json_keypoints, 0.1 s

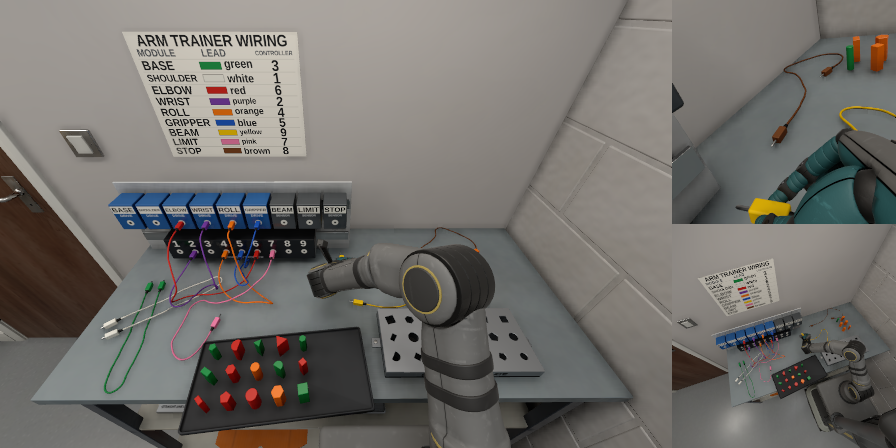R 575 133 77, 77 28 -58, 20 -96 -20, 2, tips 13 29 104, 13 49 105, 6 38 53. Base. Camera 25 158 668, 77 -1 -63, -1 -100 0
{"arm": {"points": [482.9, 99.1, 146.0, 572.8, 143.0, 78.9, 577.2, 122.1, 74.6], "thumb": [13.5, 29.0, 104.3], "index": [13.2, 49.3, 105.3], "middle": [5.6, 37.6, 52.8]}, "base": [0.0, 0.0, 0.000]}

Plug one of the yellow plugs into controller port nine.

{"arm": {"points": [463.2, 166.5, 136.1, 556.3, 204.5, 69.8, 558.6, 185.2, 65.1], "thumb": [14.5, 35.1, 102.3], "index": [14.2, 43.3, 103.2], "middle": [5.6, 37.6, 53.8]}, "base": [0.0, -0.1, 0.000]}
